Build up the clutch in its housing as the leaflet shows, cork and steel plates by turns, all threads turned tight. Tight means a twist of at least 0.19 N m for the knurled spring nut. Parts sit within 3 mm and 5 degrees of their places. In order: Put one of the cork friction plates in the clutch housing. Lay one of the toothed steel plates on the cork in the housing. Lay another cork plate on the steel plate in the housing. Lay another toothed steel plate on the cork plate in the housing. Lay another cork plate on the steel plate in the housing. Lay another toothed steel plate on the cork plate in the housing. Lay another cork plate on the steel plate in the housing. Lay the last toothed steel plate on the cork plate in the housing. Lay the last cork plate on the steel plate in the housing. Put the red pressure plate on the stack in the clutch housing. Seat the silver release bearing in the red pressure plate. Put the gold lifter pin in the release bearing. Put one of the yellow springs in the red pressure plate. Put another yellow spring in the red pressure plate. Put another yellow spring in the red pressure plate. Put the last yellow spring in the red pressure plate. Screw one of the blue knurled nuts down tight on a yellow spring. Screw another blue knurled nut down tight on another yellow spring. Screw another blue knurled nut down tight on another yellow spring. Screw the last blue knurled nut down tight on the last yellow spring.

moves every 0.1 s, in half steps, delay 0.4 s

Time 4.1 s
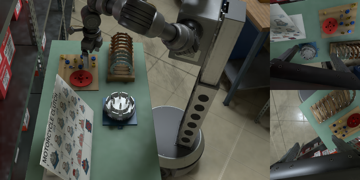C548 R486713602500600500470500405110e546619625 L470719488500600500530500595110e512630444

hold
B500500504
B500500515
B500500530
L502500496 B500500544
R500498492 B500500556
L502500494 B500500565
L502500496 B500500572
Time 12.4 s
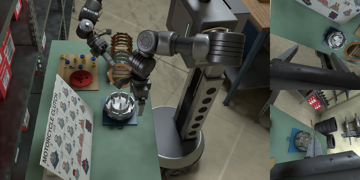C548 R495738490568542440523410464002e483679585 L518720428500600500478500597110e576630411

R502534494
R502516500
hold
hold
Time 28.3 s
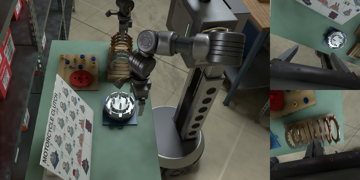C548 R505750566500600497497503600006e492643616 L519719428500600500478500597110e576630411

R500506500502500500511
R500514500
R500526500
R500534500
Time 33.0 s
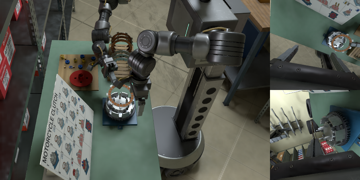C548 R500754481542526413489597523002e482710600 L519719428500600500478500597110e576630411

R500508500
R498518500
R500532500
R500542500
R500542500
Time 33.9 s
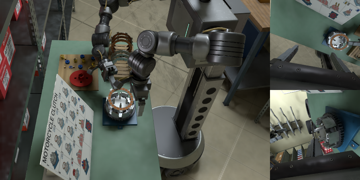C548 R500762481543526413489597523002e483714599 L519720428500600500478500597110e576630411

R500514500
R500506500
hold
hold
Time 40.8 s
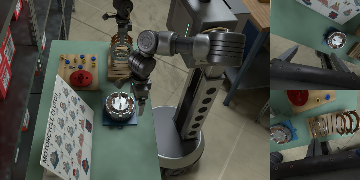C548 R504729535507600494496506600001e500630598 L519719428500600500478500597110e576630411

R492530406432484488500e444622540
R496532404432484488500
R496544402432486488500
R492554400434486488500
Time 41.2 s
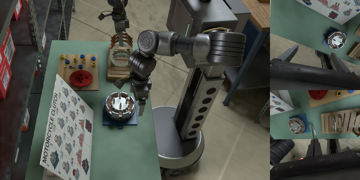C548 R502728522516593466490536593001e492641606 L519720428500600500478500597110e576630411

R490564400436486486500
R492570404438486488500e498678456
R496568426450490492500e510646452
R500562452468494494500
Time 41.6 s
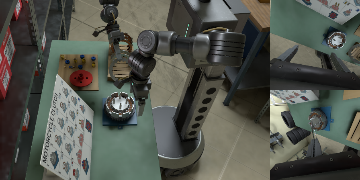C548 R501734502529566430486575565001e482668611 L519719428500600500478500597110e576630411

R504548476482498496500
R504532492
hold
R500506500
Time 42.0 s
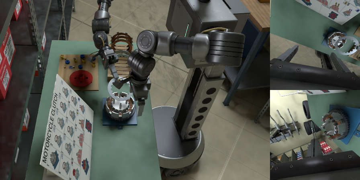C548 R499748484541531414489595528001e480702603 L518720428500600500478500597110e576630411

hold
hold
R502498500
hold
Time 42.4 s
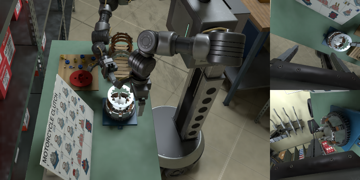C548 R499755481543523413490597521001e482711600 L519719428500600500478500597110e576631411

hold
hold
R500508500
R500516502
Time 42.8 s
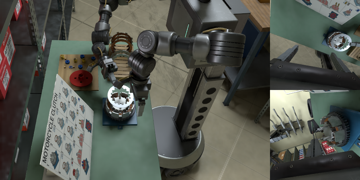C548 R500755481543523413490597521001e482712600 L519720428500600500478500597110e576631411

R502530502
R500538502
R500538500
R500532500
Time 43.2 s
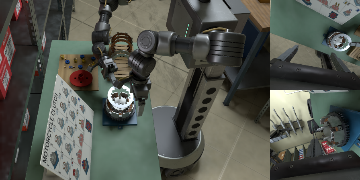C548 R500756481543523413490597521001e482712600 L519720428500600500478500597110e576631411

R500526500
R500524502
R500520502
R500512500
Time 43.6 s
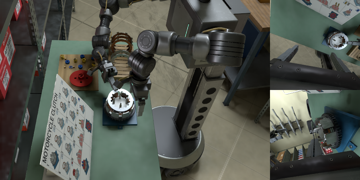C548 R500763481543523413490597521001e484717599 L519720428500600500478500597110e576631411

R500508500
hold
hold
hold
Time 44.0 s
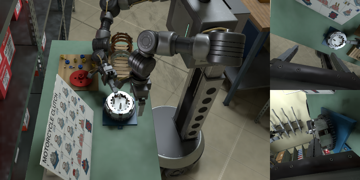C548 R500768481543523412490597521001e485720598 L519720428500600500478500597110e576631411

R500500502500500500510
R500500502500500500507
hold
hold
R500500500
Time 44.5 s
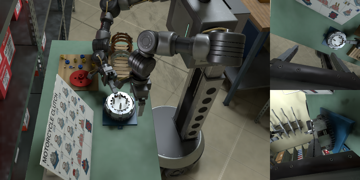C548 R500769481543523413490597521001e485721598 L519720428500600500478500597110e576631411

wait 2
R496498510
R490492520
R484480532
R482464540502500500500
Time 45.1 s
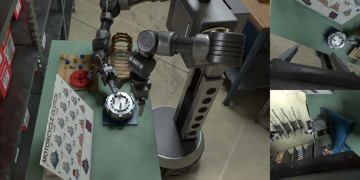C548 R500768481543523412490597521006e485720598 L519720428500600500478500597110e576631411

R488444548508502502500
R498432556516504504500e480412560
R506434574530508508500e482380568
R512442596544510510500
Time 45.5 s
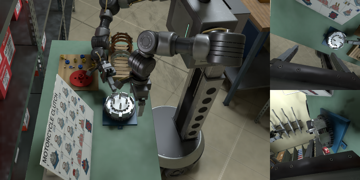C548 R497765487542524413490597522006e484717604 L519720428500600500478500597110e576631411

R515450612550512512500
R515454618552514512500
R515462622556514514500e526354546
R515470626558514514500e534358532
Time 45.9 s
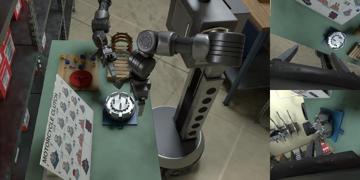C548 R497753499537539416488592537006e481702614 L519720428500600500478500597110e576630411

R515474630558516514500e542368522
R515478632558516512500e546380514
R515488634560516512500e546392498
R515496638562516512500e544404484
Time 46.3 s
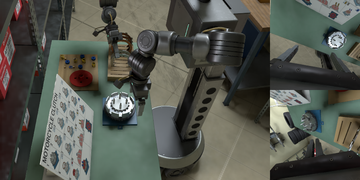C548 R500744527522574436485567572006e485666629 L519720428500600500478500597110e576631411

R515504634560516512500e536420472
R513512622554514512500e526440464
R510530584538510508500
R506546546522504504500
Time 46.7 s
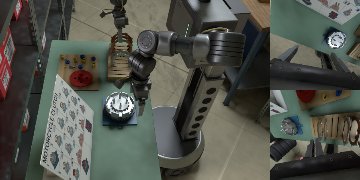C548 R502740551510593464490537592006e492649632 L519720428500600500478500597110e576631411

R500548518510502502500
R500536506e478534484
R500520500502500500500e484524494
hold
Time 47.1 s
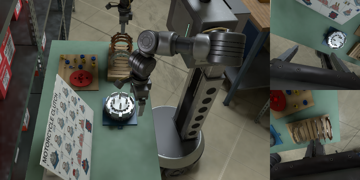C548 R505744572501600494497506600006e497637627 L519720428500600500478500597110e576630411

hold
hold
hold
hold
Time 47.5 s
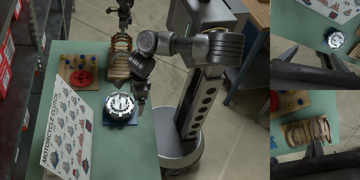C548 R504751574500600497497503600006e493643623 L518720428500600500478500597110e576631411

R500504500500500500511
R502512500
R502524500
R500532498
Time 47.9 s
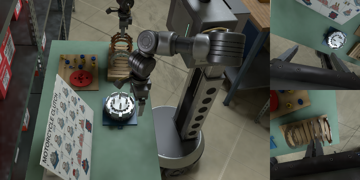C548 R504751573500600497497503600006e493643623 L519720428500600500478500597110e576630411

R500530498
R500522500e486530500
R500512500
hold
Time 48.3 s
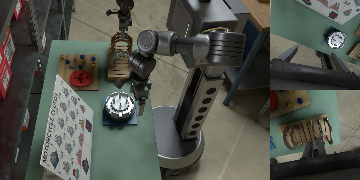C548 R505754573500600497497503600017e491645622 L519720428500600500478500597110e576630411

hold
hold
R500500500500500500483
hold
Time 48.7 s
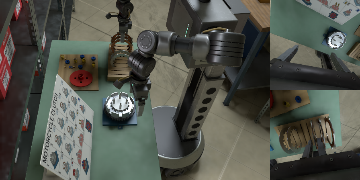C548 R505758573500600497497503600017e489651621 L519720428500600500478500597110e576630411

hold
hold
hold
hold
R500488500
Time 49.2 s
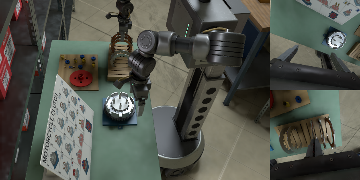C548 R505758573500600497497503600002e488651621 L519720428500600500478500597110e576630411

R500472500
R498440502500500498500
R498410504500500496500
R494386504500500494500e560420544
R492376502500500492500e568420544
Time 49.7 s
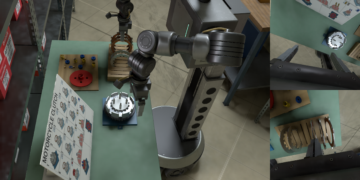C548 R504756573500600497497503600002e490649622 L518720428500600500478500597110e576630411

R492376498498500492500e566432540
R494390486494498492500e552452534
R492430448478494490500e518488524
R492476408462490490500
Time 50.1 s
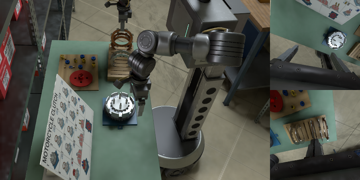C548 R503737574503600497497503600002e497638628 L519720428500600500478500597110e576630411

R491510380450488488500
R491526364442486488500
R493530358438486488500e434598494
R493530360438486488500e436606484
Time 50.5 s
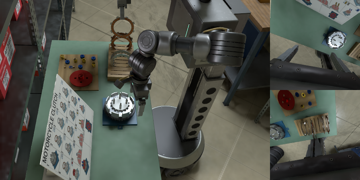C548 R502719564510598483494517598002e505630636 L519719428500600500478500597110e576630411

R495532360438488488500e438616474
R495536364440488490500e442626462
R495546370446490490500e448630450
R495556378452490490500
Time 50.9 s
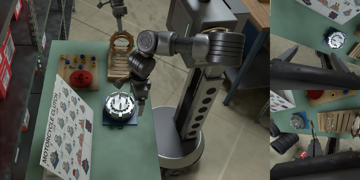C548 R501723539521585452488551585002e496643635 L518720428500600500478500597110e576630411

R495562380454492492500
R495564382454492492500
R497564386456492492500
R497564396460494492500e506628414
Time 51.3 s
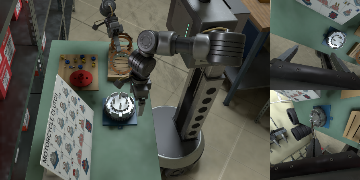C548 R500731512533559426487580558002e484667627 L519719428500600500478500597110e576631411

R500564426472496494500e514604432
R500562458484498496500e516578458
R502550484492500498500e512548478
R504536496e506524486
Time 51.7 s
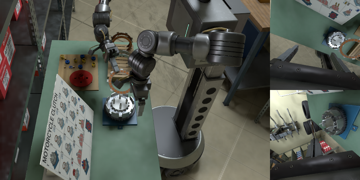C548 R500743489541532415489595530002e480695611 L519720428500600500478500597110e576630411

R502518500e504514498
Re502506500
hold
hold
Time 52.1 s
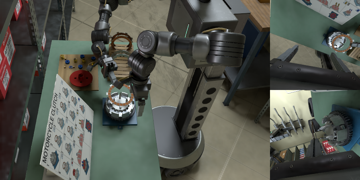C548 R500754481543521412491598519002e482712601 L519720428500600500478500597110e576630411

hold
R500506500
R500516500
R500530500
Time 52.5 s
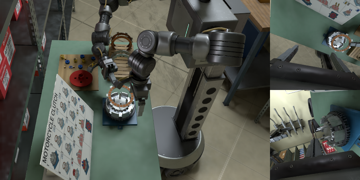C548 R500756481543522412491598520002e483713600 L519720428500600500478500597110e576630411

R500538502
R500536502
R500530502
R500528500
R500524500
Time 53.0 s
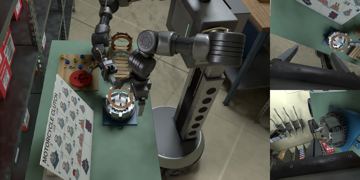C548 R500759481543522412491598519002e483715600 L519720428500600500478500597110e576630411

R500518500
R500512500
R500506500
hold
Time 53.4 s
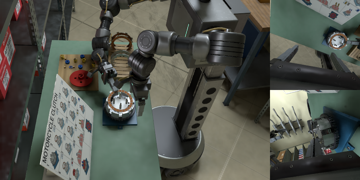C548 R500766481543522412491598519002e485720599 L519720428500600500478500597110e576630411

hold
R500500500500500502510
R500500500500500502506
hold
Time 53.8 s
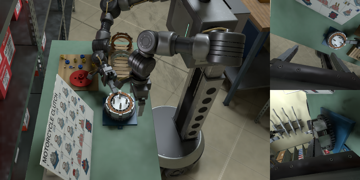C548 R499769481543522412491598519002e486722598 L519720428500600500478500597110e576630411

R500506502
hold
hold
hold
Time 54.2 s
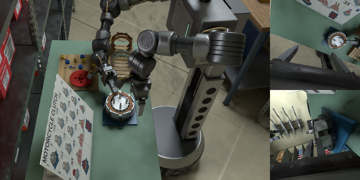C548 R500768481543522412490598519010e486721598 L519719428500600500478500597110e576630411

R496498510
R490494520
R484480532
R482464540
R488442544510504502500
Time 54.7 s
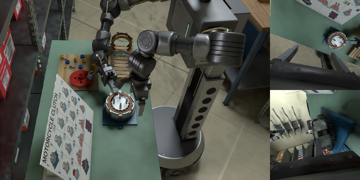C548 R500768481543522412490598519006e486721598 L519720428500600500478500597110e576630411

R498428548522506504500
R510426562542510508500e476362550
R518434578556514512500e484332546
R518444590564516516500
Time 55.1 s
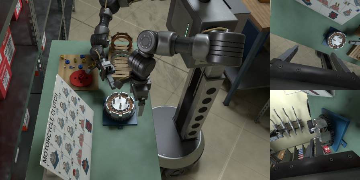C548 R496763488543523412490597520006e484718604 L518720428500600500478500597110e576630411

R520454596568518516500
R518464598568518516500
R518474598568518516500e536348466
R516486598568518516500e544360446
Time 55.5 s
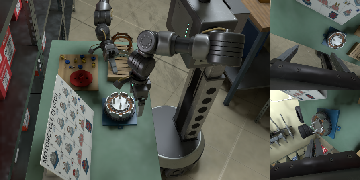C548 R498749502532551421487586550006e480693615 L519720428500600500478500597110e576631411

R518494600568518516500
R518504598566518514500
R516512588560516514500
R510530562544510510500
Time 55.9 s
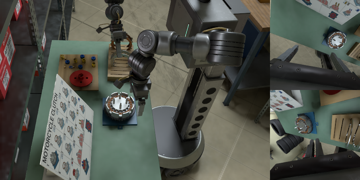C548 R502742522515585450488552585006e484660615 L519719428500600500478500597110e576631411

R506546534526506504500
R502548514
R500538504504502500500
R500520500e498508484
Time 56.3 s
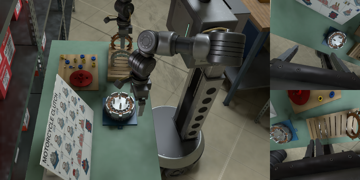C548 R505744542500600492496508600006e494639598 L519719428500600500478500597110e576630411

hold
hold
R502500500
hold
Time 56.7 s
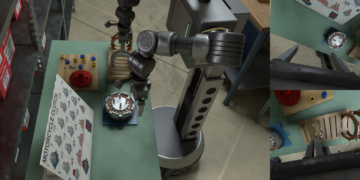C548 R505752543500600497498503600006e492644594 L518720428500600500478500597110e576631411

hold
R500506502500498500511
R500512500
R500524500
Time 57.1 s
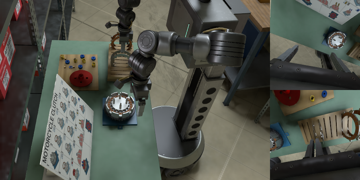C548 R506752543500600497498503600006e492643593 L519720428500600500478500597110e576630411

R500532500
R500532500
R500524498
R500512500
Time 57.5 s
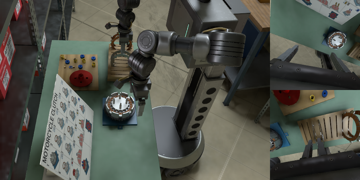C548 R505754543500600497497503600017e492644592 L519720428500600500478500597110e576630411

hold
hold
hold
hold
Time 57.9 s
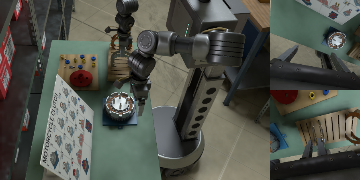C548 R505760543500600497497503600017e490650590 L519720428500600500478500597110e576630411

R500500500500500500483
hold
hold
hold
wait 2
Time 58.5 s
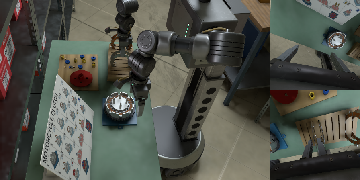C548 R505760543500600497497503600016e490650590 L519720428500600500478500597110e576630411

R500488500
R500472502
R498442502500500498500
R496414502500500496500e530436534
R492388502500500494500e540422544
